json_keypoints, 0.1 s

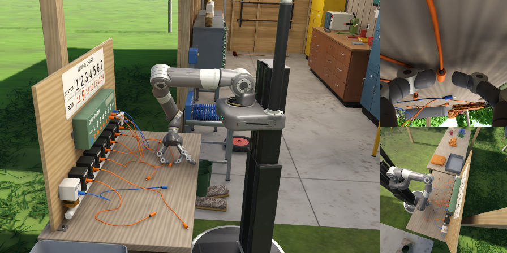R 387 -129 12, 13 58 -80, -93 35 11, 21, tips 0 -23 157, 30 125 157, 0 21 160, -30 122 159. Base. Camera 589 1739 1005, -15 -91 -38, -99 15 3
{"arm": {"points": [371.9, -198.4, 108.0, 406.3, -135.7, 9.4, 367.8, -121.3, 13.8], "thumb": [0.0, -23.3, 157.4], "index": [30.3, 124.9, 156.8], "middle": [0.0, 21.3, 160.0], "ring": [-30.3, 122.1, 159.3]}, "base": [0.0, 0.0, 0.000]}

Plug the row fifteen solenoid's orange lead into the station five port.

{"arm": {"points": [371.5, -198.1, 103.6, 406.1, -135.7, 5.0, 367.6, -121.3, 9.3], "thumb": [0.0, -23.2, 157.4], "index": [30.3, 124.9, 156.9], "middle": [0.0, 21.4, 159.9], "ring": [-30.3, 125.6, 155.8]}, "base": [0.1, 0.0, 0.000]}
